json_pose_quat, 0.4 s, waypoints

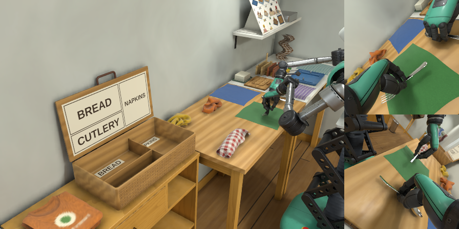R 485 -257 814, 2 2 -100, -17 99 1, 0, tips 15 42 123, 21 50 125, 4 50 124, -13 47 122, -28 49 109. L 448 -44 856, 0 0 -100, -98 18 0, 2, tips 14 -36 125, 21 -55 125, 4 -52 126, -13 -51 121, -27 -50 109. Base. Camera -127 1665 1712, 53 -71 -46, -80 -60 0
{"right": {"position": [0.485, -0.257, 0.814], "rotation": [0.009, -0.085, 0.996, 0.007], "gripper": 0.000, "thumb": [0.015, 0.042, 0.123], "index": [0.021, 0.050, 0.125], "middle": [0.004, 0.050, 0.124], "ring": [-0.013, 0.047, 0.122], "little": [-0.028, 0.049, 0.109]}, "left": {"position": [0.448, -0.044, 0.856], "rotation": [0.000, -0.642, 0.767, -0.002], "gripper": 0.002, "thumb": [0.014, -0.036, 0.125], "index": [0.021, -0.055, 0.125], "middle": [0.004, -0.052, 0.126], "ring": [-0.013, -0.051, 0.121], "little": [-0.027, -0.050, 0.109]}, "base": [0.000, 0.000, 0.000]}

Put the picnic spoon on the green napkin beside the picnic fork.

{"right": {"thumb": [0.017, 0.051, 0.120], "index": [0.020, 0.042, 0.122], "middle": [0.004, 0.049, 0.123]}, "left": {"position": [0.434, -0.055, 0.827], "rotation": [0.000, -0.644, 0.765, -0.002], "gripper": 0.000, "thumb": [0.015, -0.051, 0.120], "index": [0.020, -0.047, 0.122], "middle": [0.004, -0.046, 0.123]}}
